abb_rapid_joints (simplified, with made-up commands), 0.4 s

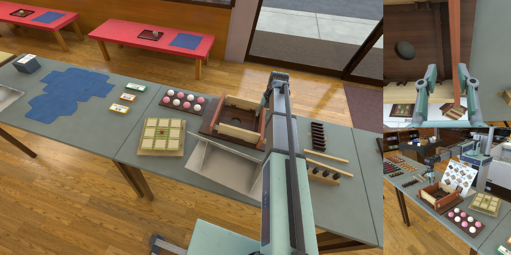R joints -4 87 146 133 0 -87 5, 785 55 131, 0 1 -100, -1 -100 -1, 38. Torso joints 704. Base. Camera 25 194 886, 57 20 -79, 33 -94 0
MoveAbsJ [-4.1,87.3,145.7,132.7,0.4,-87.4,4.6], v10, fine, tool0;
g_MoveTo 37.6;
Set_torso [703.6];
Set_base [0.0,0.0,0.0];

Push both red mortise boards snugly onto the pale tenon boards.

MoveAbsJ [-2.8,87.0,145.2,132.2,0.1,-87.1,3.4], v50, fine, tool0;
Set_base [0.0,-0.1,0.0];
